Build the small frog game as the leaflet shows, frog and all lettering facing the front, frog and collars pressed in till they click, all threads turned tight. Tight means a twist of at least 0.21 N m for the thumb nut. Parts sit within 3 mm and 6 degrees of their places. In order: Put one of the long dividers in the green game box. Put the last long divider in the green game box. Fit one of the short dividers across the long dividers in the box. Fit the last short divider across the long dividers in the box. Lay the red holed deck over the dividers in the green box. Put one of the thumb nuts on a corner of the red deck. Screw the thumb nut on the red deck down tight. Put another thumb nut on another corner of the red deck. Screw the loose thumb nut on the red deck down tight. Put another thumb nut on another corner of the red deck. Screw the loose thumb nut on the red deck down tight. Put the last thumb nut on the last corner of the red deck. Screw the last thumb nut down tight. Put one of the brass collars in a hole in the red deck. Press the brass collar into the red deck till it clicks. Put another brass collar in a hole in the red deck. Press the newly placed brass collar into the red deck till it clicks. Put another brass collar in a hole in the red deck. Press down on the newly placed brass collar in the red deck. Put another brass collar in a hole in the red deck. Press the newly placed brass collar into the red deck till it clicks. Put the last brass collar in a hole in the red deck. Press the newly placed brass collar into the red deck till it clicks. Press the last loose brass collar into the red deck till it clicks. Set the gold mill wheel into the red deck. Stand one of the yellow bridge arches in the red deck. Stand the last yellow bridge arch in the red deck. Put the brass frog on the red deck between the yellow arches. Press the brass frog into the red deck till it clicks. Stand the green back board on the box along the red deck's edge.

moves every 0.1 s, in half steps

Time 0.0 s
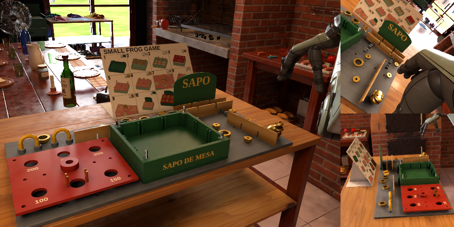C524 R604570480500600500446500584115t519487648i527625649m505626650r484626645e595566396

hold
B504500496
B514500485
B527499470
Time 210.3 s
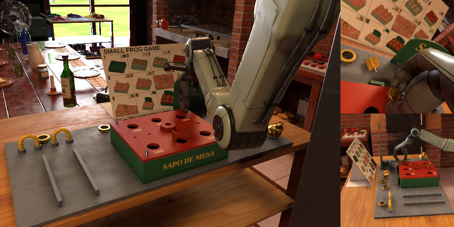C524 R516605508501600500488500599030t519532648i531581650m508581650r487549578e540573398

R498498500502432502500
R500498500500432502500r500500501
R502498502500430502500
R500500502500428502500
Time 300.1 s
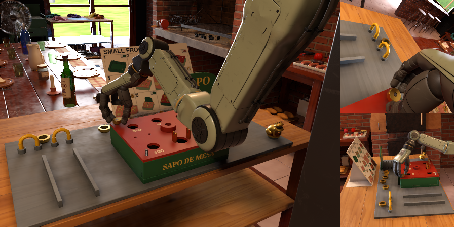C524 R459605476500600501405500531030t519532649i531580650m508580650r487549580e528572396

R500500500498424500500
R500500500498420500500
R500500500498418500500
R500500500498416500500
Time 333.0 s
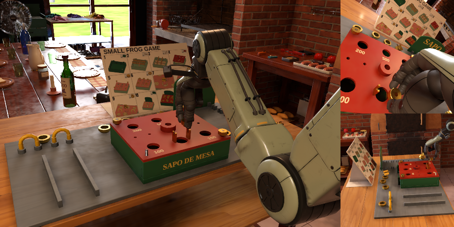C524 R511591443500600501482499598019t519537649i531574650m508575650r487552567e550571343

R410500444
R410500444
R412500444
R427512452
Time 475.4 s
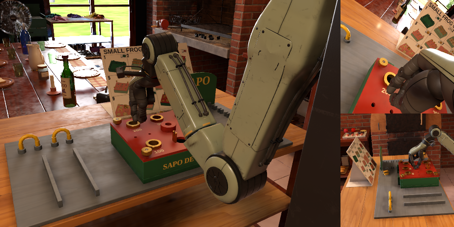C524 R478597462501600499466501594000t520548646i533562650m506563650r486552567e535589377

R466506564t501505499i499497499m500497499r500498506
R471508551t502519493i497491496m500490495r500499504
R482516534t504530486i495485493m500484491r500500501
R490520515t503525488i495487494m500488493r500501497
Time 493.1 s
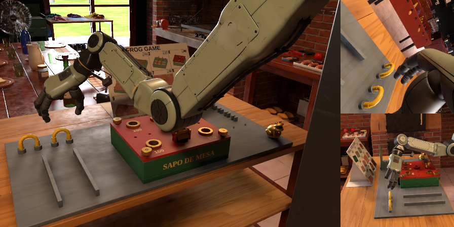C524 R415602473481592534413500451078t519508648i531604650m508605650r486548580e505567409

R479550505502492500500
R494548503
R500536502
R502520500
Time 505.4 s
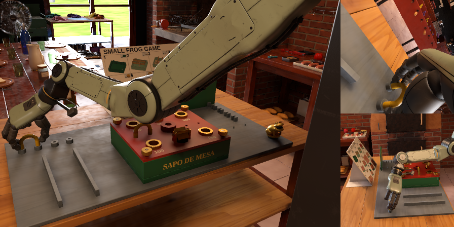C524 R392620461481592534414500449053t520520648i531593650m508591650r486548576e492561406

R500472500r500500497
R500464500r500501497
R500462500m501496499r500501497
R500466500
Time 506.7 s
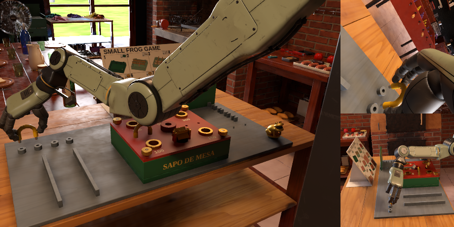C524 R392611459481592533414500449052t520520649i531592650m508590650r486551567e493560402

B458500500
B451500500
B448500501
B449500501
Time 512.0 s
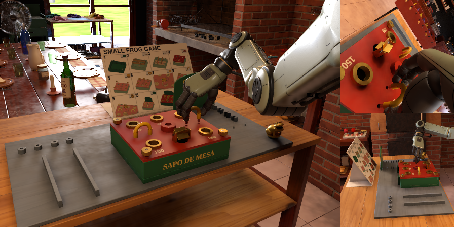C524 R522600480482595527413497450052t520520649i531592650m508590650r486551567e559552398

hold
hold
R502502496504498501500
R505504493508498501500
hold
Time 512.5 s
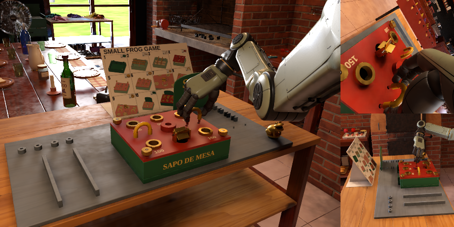C524 R523601479481594530414499449052t520520649i531592650m508590650r486551567e559554397

R500502498
hold
R498504502
R498504502502500500500
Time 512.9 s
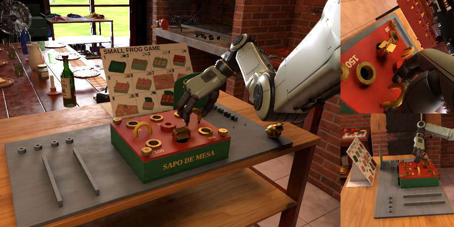C524 R523601479481594530414499449052t520520649i531592650m508590650r486551567e559555396

R498502500
R498500500
R498500500
hold
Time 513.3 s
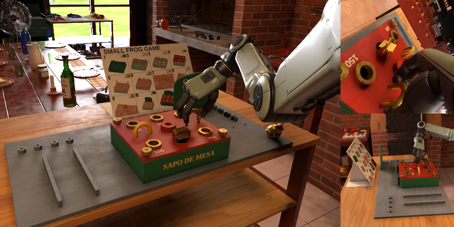C524 R522602479481593531414499449052t520520649i531592650m508590650r486551567e559555396

R502502498
R502504498
R502504500
R500502500
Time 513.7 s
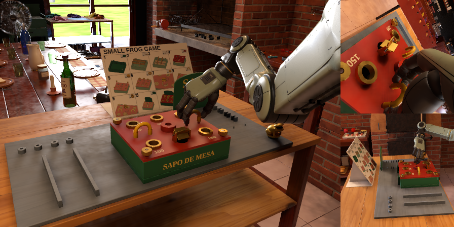C524 R523602479481593530414499449052t520520649i531592650m508590650r486551567e559555396

hold
hold
R500504500500500502500
R500510500
R500510500
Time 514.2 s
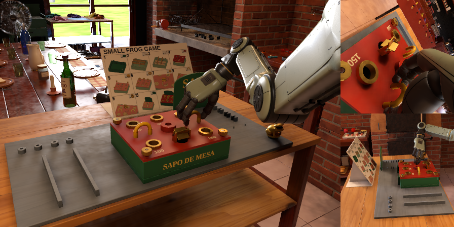C524 R523604479480593530414498449052t520520649i531592650m508590650r486551567e559555396

R500506500
R500502500
hold
hold
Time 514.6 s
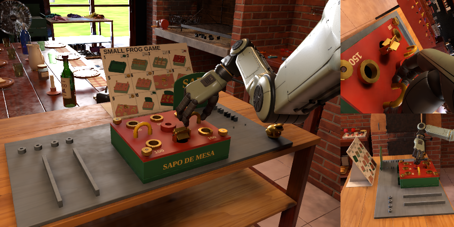C524 R523604479480593530414498449052t520520649i531592650m508590650r486551567e559555396

hold
R500502500
hold
hold
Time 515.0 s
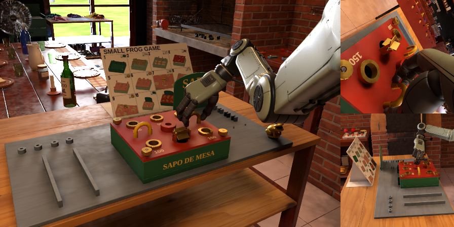C524 R522605479480593530414498449052t519520649i531592650m508590650r486551567e559555396

Rt500507499i499496500m501497499r500501500
R502498500t500502500i500499500m500499500r500501500
Rt500499500i500501500m500501500r500499500
R500498500r500499500
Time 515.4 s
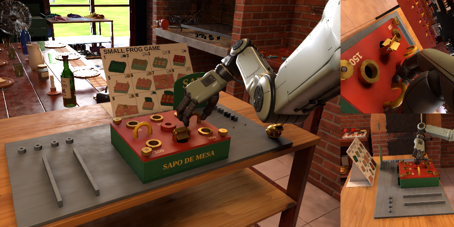C524 R523604479480593530414498449053t519520649i531593650m508591650r486551567e559555396

Rt500499500i500501500m500501500
Rt500499500m500501500
R500498500t500497500i500503500m500503500
Rt500494500i499507500m500509500r500499504
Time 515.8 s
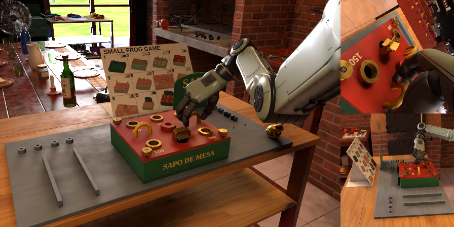C524 R523604479480593530414498449059t519517649i531596650m508594650r486551567e559555396

Rt500494500i499507500m500509500r500499506
Ri500503500r500497508
R500492500t501499500i500499500m501500500r500499507
R500474500t501499500i500501500m501500500r500500506
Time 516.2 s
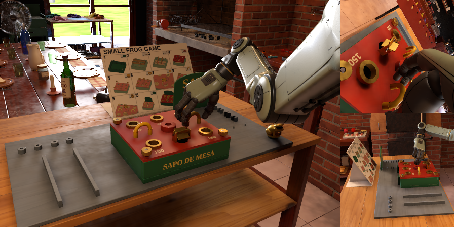C524 R523603479480593530414498449069t519512649i531600650m508600650r486548577e559555396

R500458500t500499500i500501500
R500446500m500501500r500500502
R502436500t500499500
R512426504500502500500
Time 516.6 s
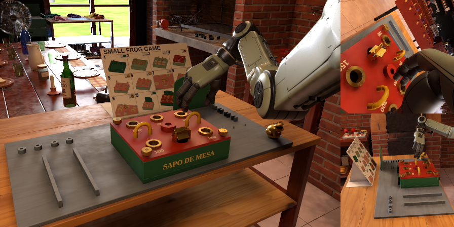C524 R523592479480593531414499449071t519512649i531601650m508601650r486549580e559554397

R524436505498508502500
R533466508494520501500
R541494511490530501500
R549508512490534503500
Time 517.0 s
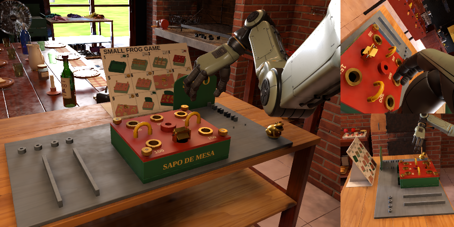C524 R531583481485595529406495465071t519511649i531601650m508601650r486548580e563553398

R555510515492534503500
R557508515492534501500
R557508513492534501500
R557508513492534501500
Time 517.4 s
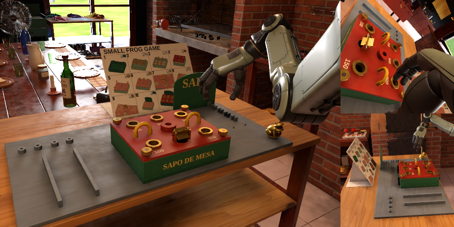C524 R543585484490596526401493488071t519511649i531601650m508601650r486548580e569555396

R557508513492534501500
R555508515492534501500
R557508515492534501500
R557506515494534501500
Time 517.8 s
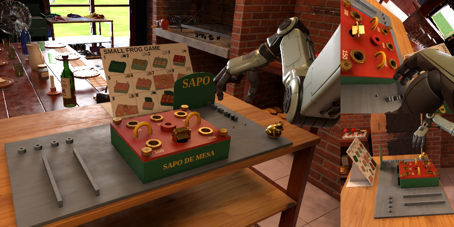C524 R557587488495598521402492519071t519511649i531601650m508601650r486548580e574556394

R557508515494534501500
R557508513492534501500
R555508513492534503500
R557508515492534501500
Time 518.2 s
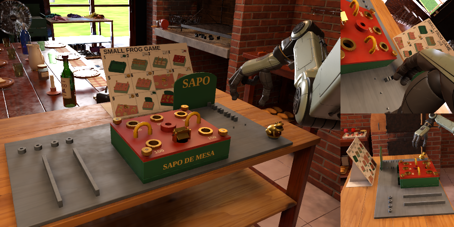C524 R570589491498599515411492544071t519511649i531601650m508601650r486548580e579556393

R557508515492534501500
R557506515492534501500
R557506515492532501500
R557508515492534501500
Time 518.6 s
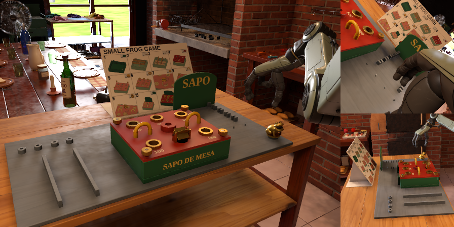C524 R583591494500600508425495566071t519511649i531601650m508601650r486548580e583554393

R557508515492534501500
R557508515492534501500
R555510515494532499500
R547518512494528499500
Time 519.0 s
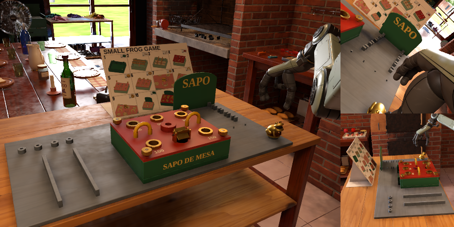C524 R595593497500600501444499583071t519511649i531601650m508601650r486548580e587552394

R533532508496520499500
R516546504
R502552500
R498544500
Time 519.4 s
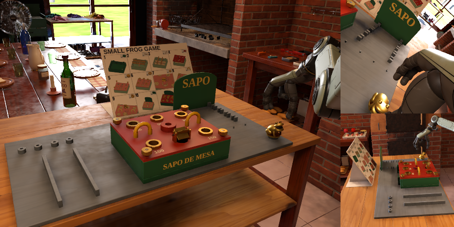C524 R598603498500600500450500586071t519511649i531601650m508601650r486548580e588551394

R498530500
R500514498500500500500
hold
hold
R498500500
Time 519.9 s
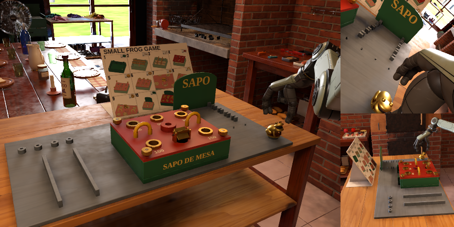C524 R599606497500600500450500586071t519511649i531601650m508601650r486548580e588552393

hold
hold
hold
hold
R498516500
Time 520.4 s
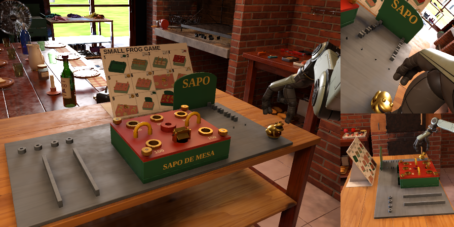C524 R598606498500600500450500586071t519511649i531601650m508601650r486548580e588552393

R498534500
R498544500
R500544500
R500544500
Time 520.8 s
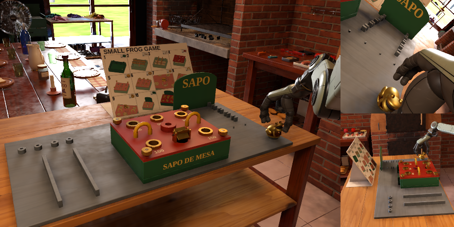C524 R598616498500600499450500586071t519511649i531601650m508601650r486548580e588552394

R500542500502502498500
R500536500
R500528498
R500514500500500500500
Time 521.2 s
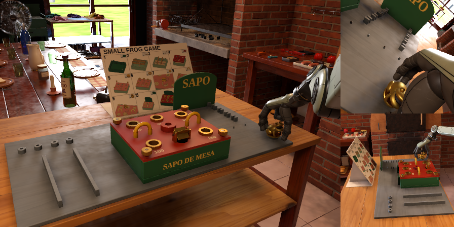C524 R598623497500600500450500587071t519511649i531601650m508601650r486548580e588551394

hold
R500500500
hold
Rt500502500i500498500m500498500
Rt500505500i500495500m500495500
Rt500505500i500495500m500495500
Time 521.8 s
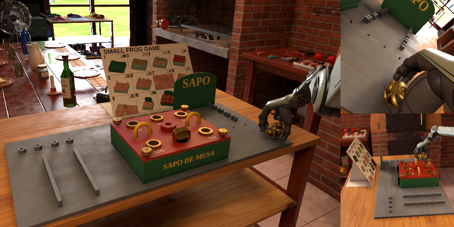C524 R598624497500600500450500587067t520513649i531599650m508599650r486548580e588551394

Rt500505500i500495500m500495500
Rt500504500i500495500m500495500
Rt500504500i500495500m500495500
Rt500504500i500495500m500495500
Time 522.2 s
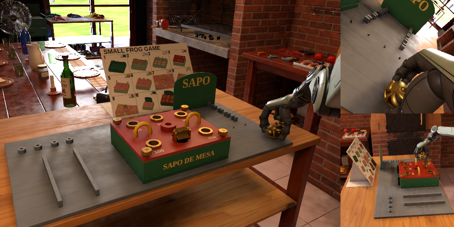C524 R598624497500600500450500587055t520519649i531592650m508592650r486548580e588551394

Rt500504500i500495500m500495500
Rt500504500i500495500m500495500
Rt500504500i500495500m500495500
Rt500504500i500499500m500500499
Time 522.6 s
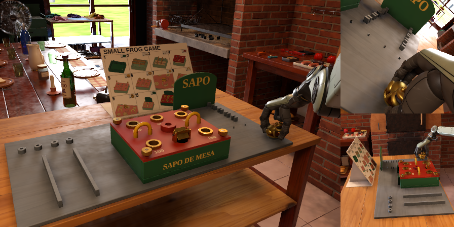C524 R598624498500600500450500587045t520523649i531587650m508587650r486548580e588551394

Ri500498500m500498499
Rt500511498i499495499m500494498r500500497
Rt501518496i499490498m500490497r500500496
Rt501518496i499489497m499489497
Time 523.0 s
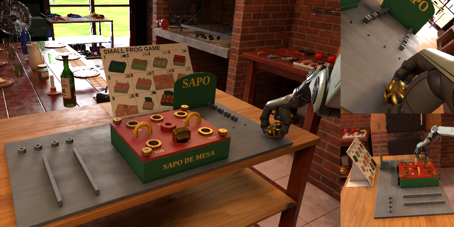C524 R598624497500600500450500587040t520527648i531586650m508587650r486549576e588551394

Rt501517497i499488498m499488497r500500497
Rr500500497
Ri498489498r500500497
Rr500501497
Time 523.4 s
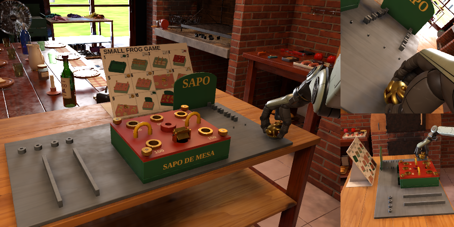C524 R598623498500600500450500587039t520527648i531585650m508586650r486549573e588551394

R500498500r500501497
R500478500
R500454500r500501497
R492426499
